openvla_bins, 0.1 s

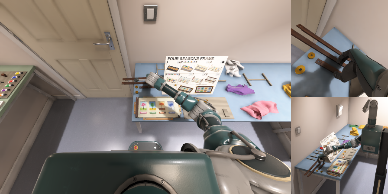R 26 -109 808, 0 46 89, -1 -89 46, 31, tips 15 24 124, 23 70 126, 6 70 125, -10 40 66, -21 40 60. Base. Head 0 62. Camera 1494, 0 -47 -88

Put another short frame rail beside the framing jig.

126 128 119 129 125 122 83 128 128 128 128 128 128 128 128 128 128 128 128 128 128 128 128 128 128 128 128
